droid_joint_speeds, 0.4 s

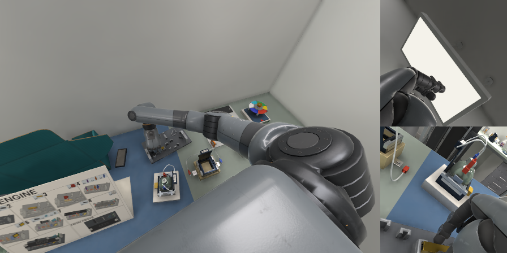R joints 47 18 -53 61 81 -99 -116, 493 -65 897, 0 -2 -100, -94 35 0, 2, tips 16 33 124, 24 58 125, 6 45 64, -14 43 56. L joints 26 32 40 135 -141 19 -77, 368 298 1714, 26 -60 76, -39 -78 -48, 96, tips 17 13 122, 29 -106 123, 6 -107 125, -18 -107 121. Torso joints 831. Base. Head -30 54. Camera 113 -36 1576, 51 -29 -81, -50 -87 0

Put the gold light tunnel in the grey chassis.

[0.00, 0.00, 0.00, 0.00, 0.00, 0.00, 0.00, 0.89, -0.001, -0.014, 0.001, 0.002, 0.017, 0.001, 0.000, -0.003, 0.014, -0.001, -0.001, 0.011, 0.00, 0.00, 0.00, 0.00, 0.00, 0.00, 0.00, 0.00, 0.000, 0.000, 0.000, 0.000, 0.000, 0.000, 0.000, 0.000, 0.000, 0.000, 0.000, 0.000, 0.000, 0.000, 0.000, 0.000, 0.00, 0.00]
